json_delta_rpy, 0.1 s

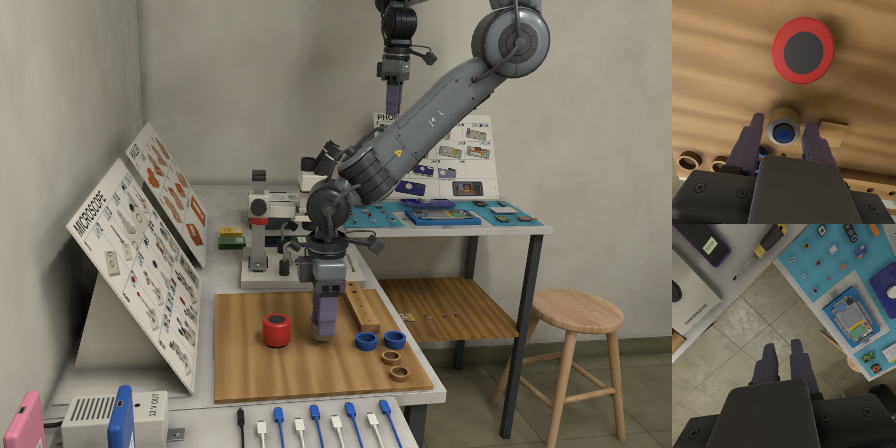R 300 -300 335, 0 0 -100, 0 -100 0, 17. L 240 324 45, 0 1 -100, 51 -86 -1, 46. Base. Camera -65 1187 515, 30 -90 -31, -94 -33 5

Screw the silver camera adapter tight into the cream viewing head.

{"left": {"position": {"x": -0.3, "y": 0.0, "z": -0.8}}}
